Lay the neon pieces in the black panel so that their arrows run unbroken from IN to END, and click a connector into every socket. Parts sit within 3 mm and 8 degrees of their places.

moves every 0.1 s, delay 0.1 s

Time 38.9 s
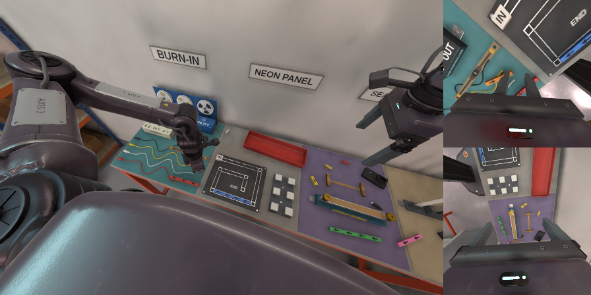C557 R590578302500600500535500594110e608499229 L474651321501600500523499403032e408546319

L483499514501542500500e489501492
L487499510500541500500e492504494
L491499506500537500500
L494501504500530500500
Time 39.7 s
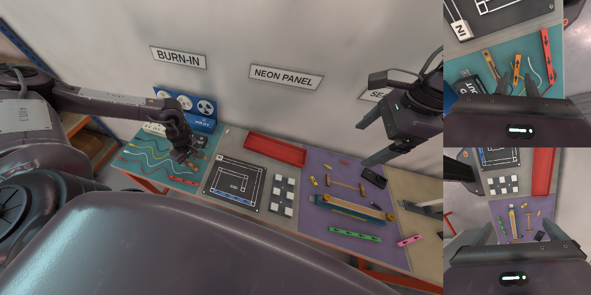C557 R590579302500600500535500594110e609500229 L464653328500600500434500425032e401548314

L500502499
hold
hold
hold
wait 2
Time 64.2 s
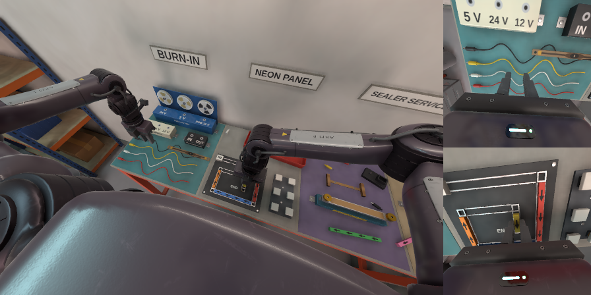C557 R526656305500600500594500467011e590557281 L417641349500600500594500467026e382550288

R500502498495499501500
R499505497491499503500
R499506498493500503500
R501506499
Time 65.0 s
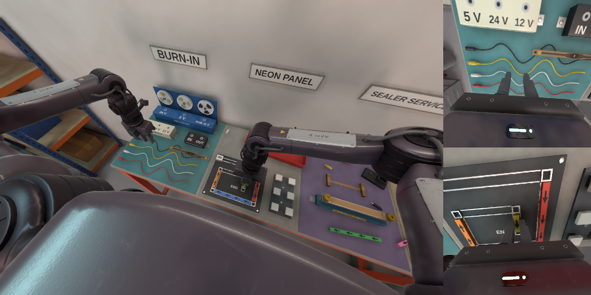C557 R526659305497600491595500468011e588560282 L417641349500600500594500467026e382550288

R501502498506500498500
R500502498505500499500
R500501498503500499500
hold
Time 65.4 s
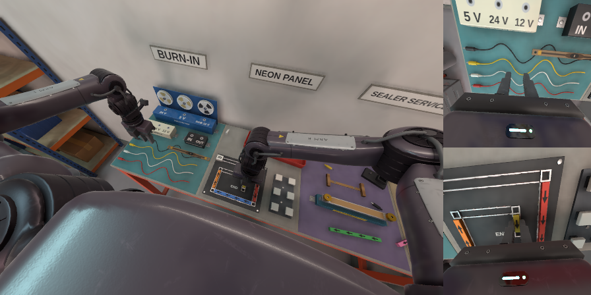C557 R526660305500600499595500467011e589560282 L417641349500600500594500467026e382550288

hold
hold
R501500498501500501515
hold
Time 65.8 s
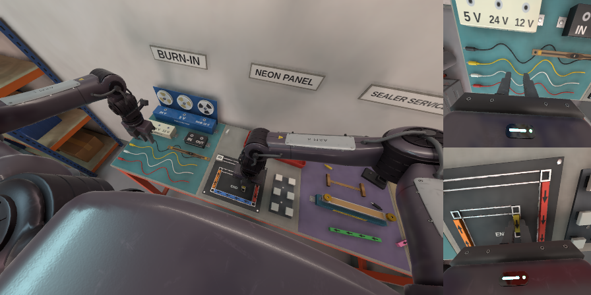C557 R526660305501600500595499468011e589560282 L417641349500600500594500467026e382550288

R500500499500500500500
R500500499
hold
hold
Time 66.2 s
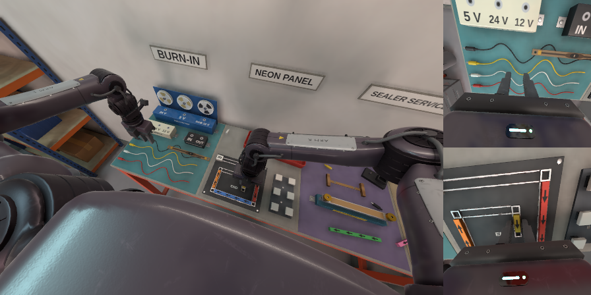C557 R526660305500600500595500468026e589560282 L417641349500600500594500467026e382550288

R501497499
R501492499
R502484498500501500506
R506473496e505483499
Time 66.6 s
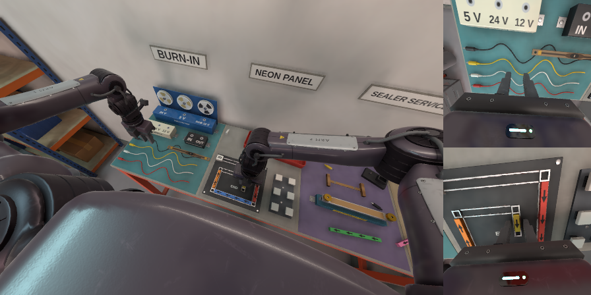C557 R526658305500600500595500468026e589559281 L417641349500600500594500467026e382550288

R516472491500504500500e513472495
R531480484500509500500e526476486
R544489477500514500500e537489474
R553496473500520500500e544496464
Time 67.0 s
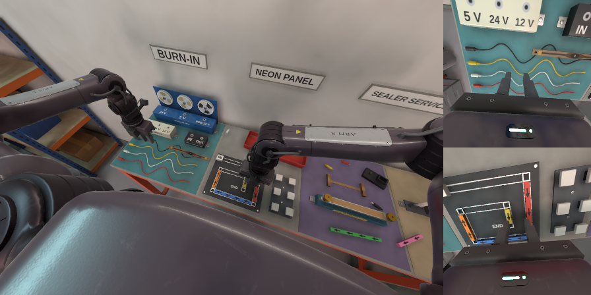C557 R534648301501600500592500461032e597549278 L417641349500600500594500467026e382550288

R558500471500524500500e545499455
R558500471500526500500e543498447
R557500471500527500500
R558500471500527500500
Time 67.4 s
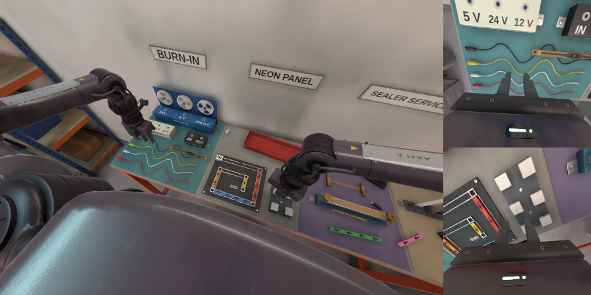C557 R557647289500600500573500431032e617548257 L417640349500600500594500467026e381550288

R558500470499527500500
R558499470499528500500
R559500470500528499500
R559500471500527499500
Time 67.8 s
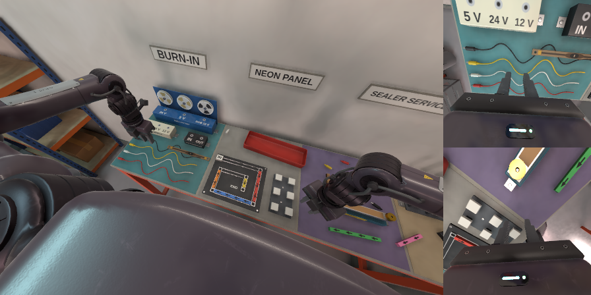C557 R583647276500600500537500407032e628549226 L416641350500600500594500467026e381550289

R558500471500527500500
R558500471500525500500
R554501472499521499500
R547503476499516499500
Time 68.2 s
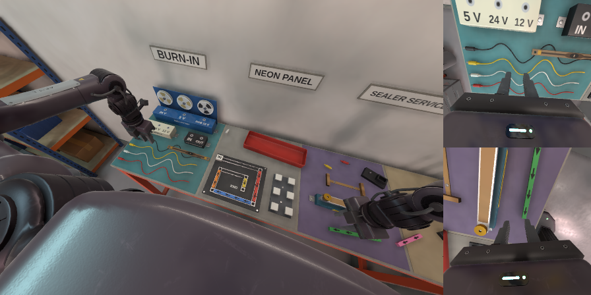C557 R609647264500600500497500400032e627551198 L416640350500600500594500467026e381550289

R535509482500511500500
R520515490500506500500
R508515495500502499500
R502510498
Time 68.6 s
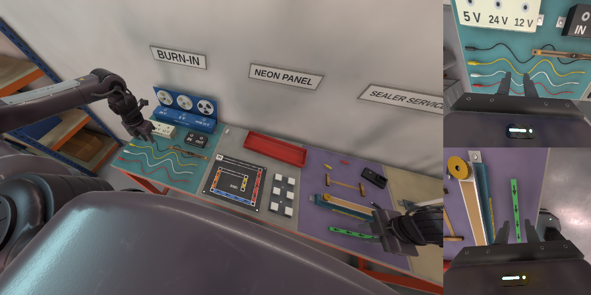C557 R624651256500600499479499402032e624552189 L416640350500600500594500467026e381550290

R499505499
hold
hold
hold
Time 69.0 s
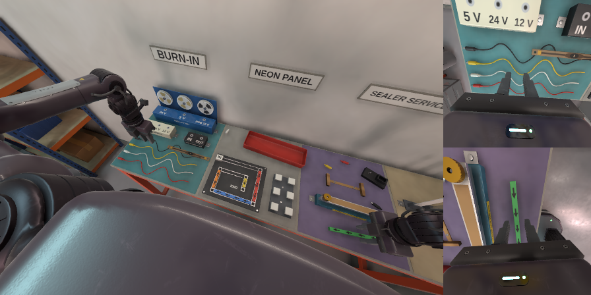C557 R625655255501600499479500402032e624552190 L416640350500600500594500467026e381550289

hold
hold
R500499500
hold
R499500500
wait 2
R499502499
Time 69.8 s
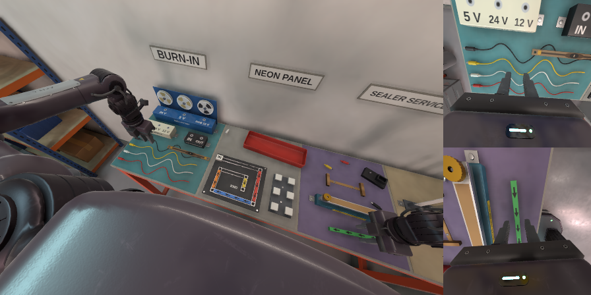C557 R625655256501600500479500402032e624552190 L416640350500600500594500467026e381550289

R499505500
R499511500
R498515500
R499512500
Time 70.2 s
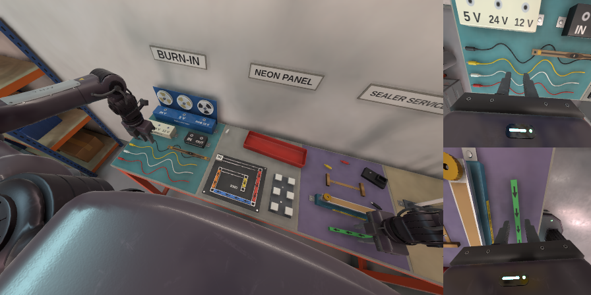C557 R624657256501600499479500402032e625552192 L417640350500600500594500467026e381550289

R500507499501500500476
hold
hold
R499500499
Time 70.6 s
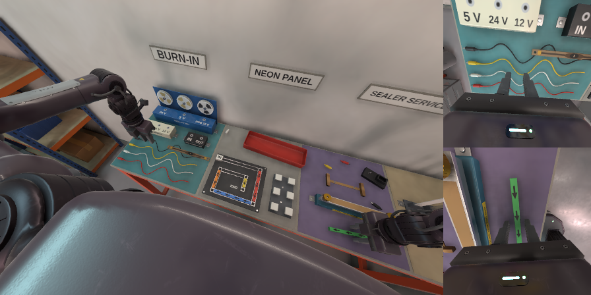C557 R624661256501600500479500402032e625552193 L416640350500600500594500467026e381550289

hold
hold
hold
hold
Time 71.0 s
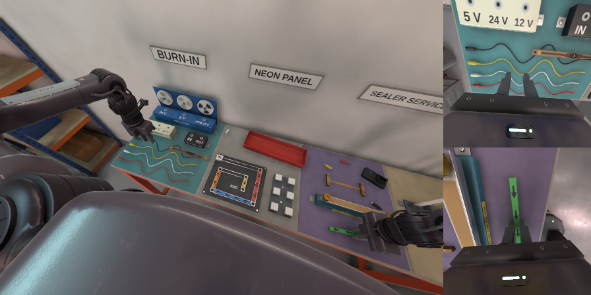C557 R624661256501600500479500402011e625552193 L416640350500600500594500467026e381550289

R500499499
R500495499
R499489500
R497476502500497500500
R491464505500492500500
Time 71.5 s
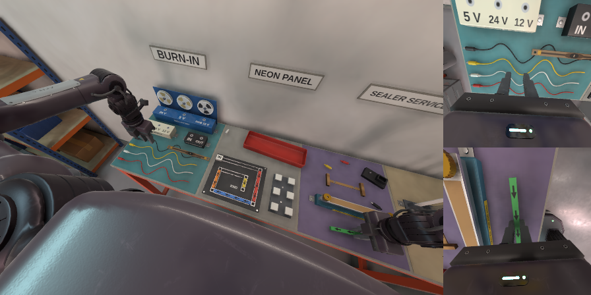C557 R624658256501600500479500402011e625552192 L416640350500600500594500467026e381550289

R479460513500481500500
R467462523499469500500
R456473531499462500500
R450486535500458500500e511491553 Le501500502
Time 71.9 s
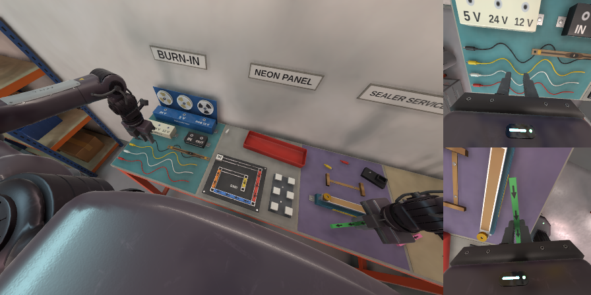C557 R613641265501600500515500401011e626551194 L417640350500600500594500467026e381550290

R448494536500457501500
R448497536500457500500
R446500535500457500500
R447500536500457501500e487493571
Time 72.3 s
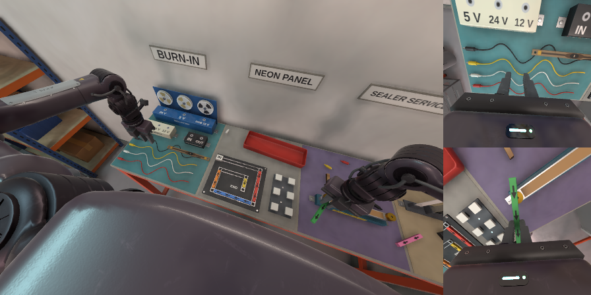C557 R590639281501600500574499432011e629547220 L416641350500600500594500467026e381550289

R448500536500457501500e480493568
R448499536500457500500e473494565 Le501499502
R448498536501457501500e466495561
R447499536501457501500e460493557
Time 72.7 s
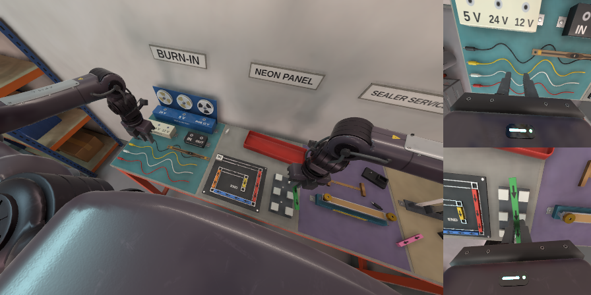C557 R566638298501600500600499493011e621544250 L417640349500600500594500467026e381550288

R448500535500457501500e453486553
R448499535501457501500e448486547
R449499535501457500500e449491539
R450499534501457500500e445495534
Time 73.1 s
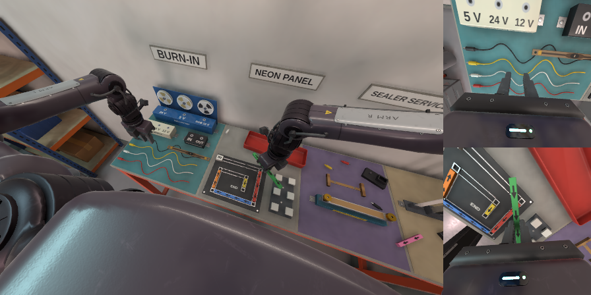C557 R543639314500600500583500556011e601539273 L417641349500600500594500467026e381550288

R455502531500460501500
R463506526500465501500
R477515516501477500500e469513513
R489524507501488500500
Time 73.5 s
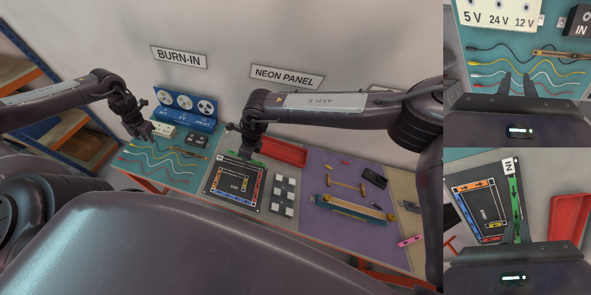C557 R525641327500600499539500592011e579538285 L417641349500600500594500467026e382550288

R497529501501495501500
R501527499
R501518498
R500509498
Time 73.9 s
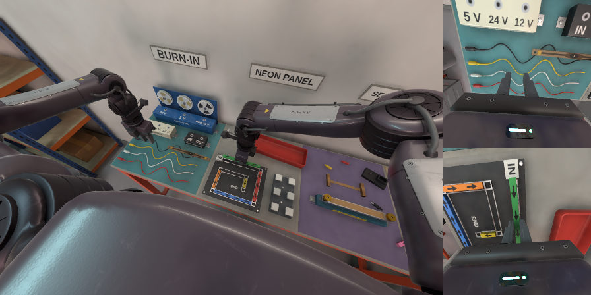C557 R523653329500600500533500595011e574546288 L417640349500600500594500467026e381550288

R500503499
hold
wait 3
R501499498
hold
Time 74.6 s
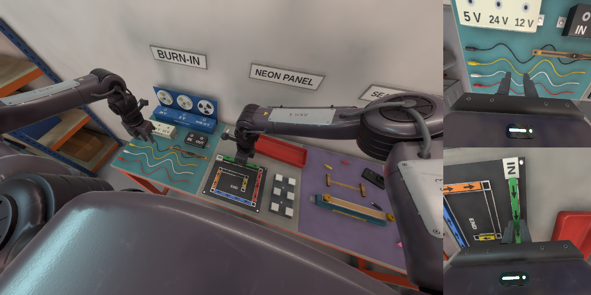C557 R523655328500600500533500594011e574547288 L417641349500600500594500467026e382550288

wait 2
R503502498
R504505498
R503506498
R501505499
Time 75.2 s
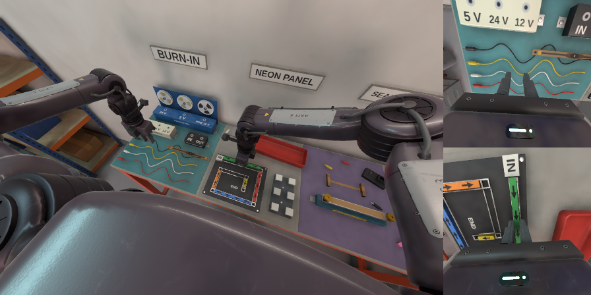C557 R524656328500600500533500594011e574548288 L417641349500600500594500467026e382550288

R499503499
R497502499
R498502499
R500503499
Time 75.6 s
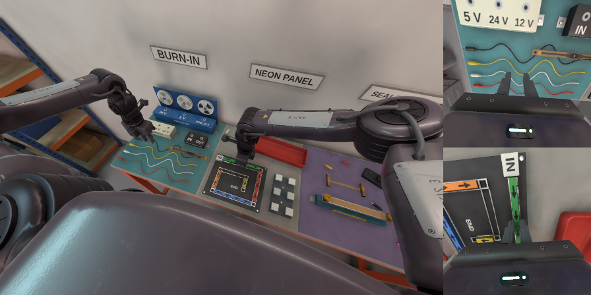C557 R523658328500600500533500594011e573549288 L417641349500600500594500467026e382550288

R502503498
R502503498
hold
hold
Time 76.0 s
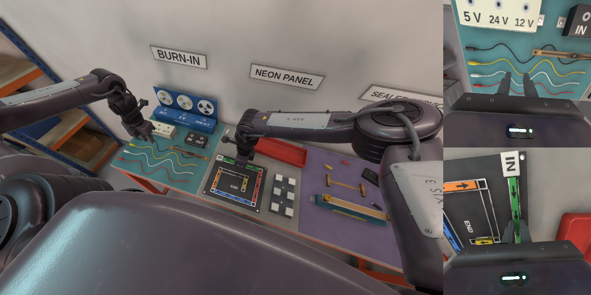C557 R523660328500600500533500594011e573550288 L417641349500600500594500467026e382550288

hold
R501501499
R501502499
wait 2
R501499499
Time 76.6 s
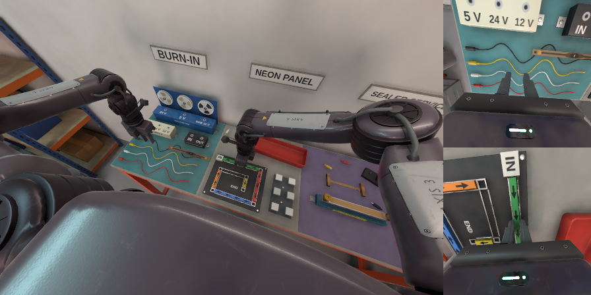C557 R524660329500600500533500594011e573550289 L417641349500600500594500467026e382550289

hold
hold
hold
R500500499500500500515
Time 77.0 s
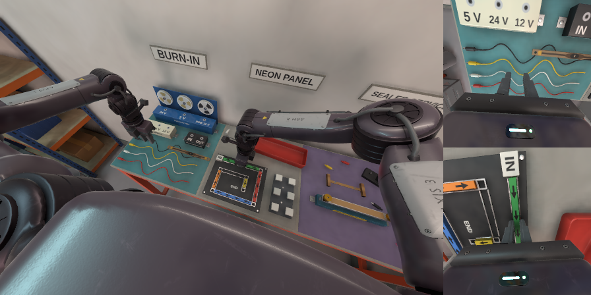C557 R524660328500600500533500594011e573550288 L417641349500600500594500467026e382550288

hold
hold
hold
hold
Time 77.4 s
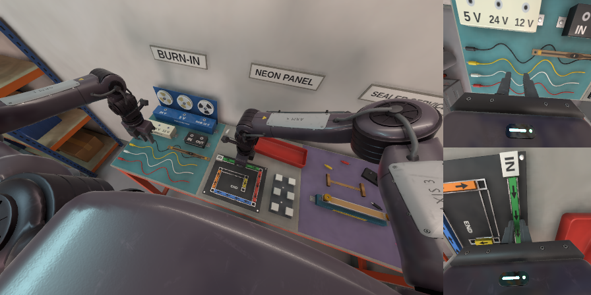C557 R523660329500600500533500594011e573550289 L417640349500600500594500467026e382550288

hold
R501499498
R501497498
R501494498
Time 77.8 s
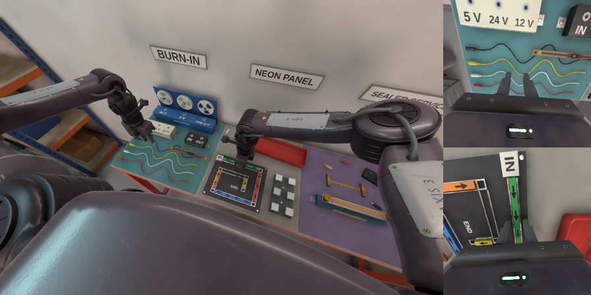C557 R524660328500600500533500594026e573550288 L417641349500600500594500467026e382550288

R501483498
R501471499500500500506
R503466497500501500500
R506466495500502500500
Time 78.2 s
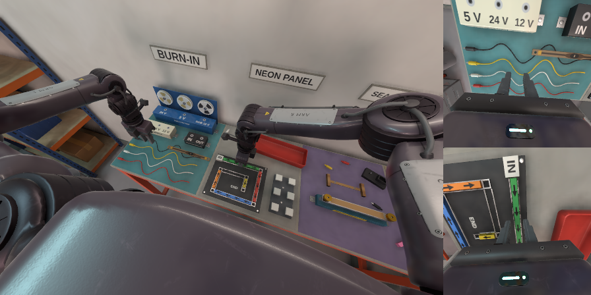C557 R524653328500600500533500594026e575546288 L417641349500600500594500467026e382550288

R518474490500506500500
R530485483500510500500
R542494478500516500500
R551499474500521500500
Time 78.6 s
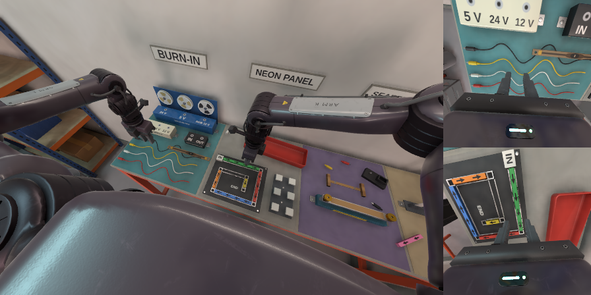C557 R531642324500600500541500591032e585539283 L417641349500600500594500467026e382550288

R554500471499525500500
R554499471499527500500
R554499471500527499500e538499464
R553500471500527499500
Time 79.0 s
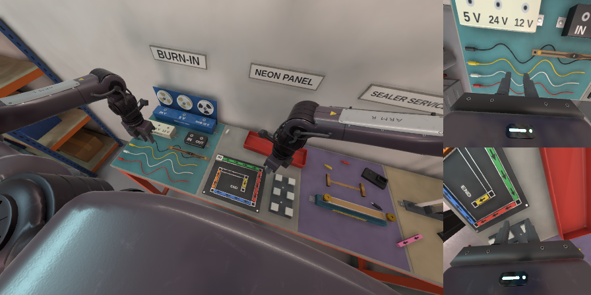C557 R554641313500600500572500570032e605539270 L417640349500600500594500467026e381550288

R553500472500528500500
R554500472500528500500
R554500472500527500500
R554500471500527500500e519503452
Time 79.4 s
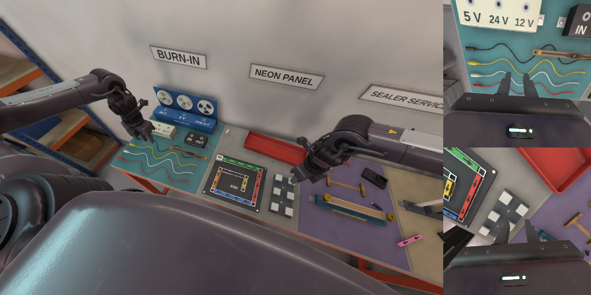C557 R578641300500600500594500533032e621540249 L417641349500600500594500467026e381550288

R554499471500527500500
R554499471500527500500
R554500471499528500500
R554500471499528500500
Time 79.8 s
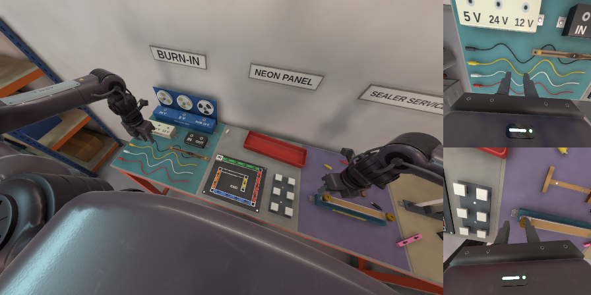C557 R601641288500600501600500491032e628543225 L416641349500600500594500467026e381550289

R554500472500527499500
R554500472500527499500
R553499472500527500500
R553499472500528500500
